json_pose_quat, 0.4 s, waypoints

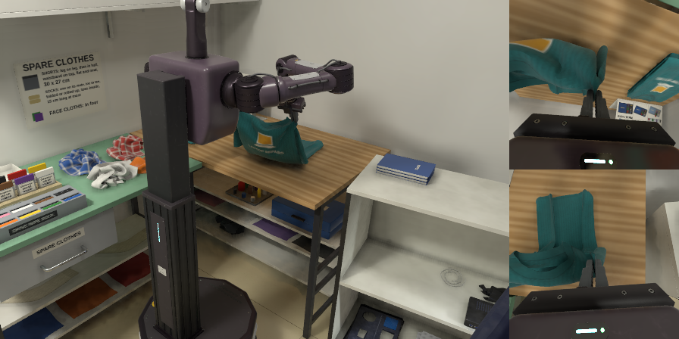R 515 -106 1066, 50 8 -86, 17 -98 0, 4. L 465 167 1066, 49 9 -87, -17 98 0, 4. Base. Camera -953 -1073 1661, 70 57 -43, 63 -77 2
{"right": {"position": [0.515, -0.106, 1.066], "rotation": [0.021, -0.962, -0.085, -0.260], "gripper": 0.004}, "left": {"position": [0.465, 0.167, 1.066], "rotation": [0.257, -0.084, 0.962, 0.024], "gripper": 0.004}, "base": [0.000, 0.000, 0.000]}

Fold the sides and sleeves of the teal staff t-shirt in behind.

{"right": {"position": [0.517, -0.106, 1.065], "rotation": [0.021, -0.962, -0.085, -0.259], "gripper": 0.006}, "left": {"position": [0.466, 0.167, 1.066], "rotation": [0.257, -0.084, 0.963, 0.024], "gripper": 0.000}}
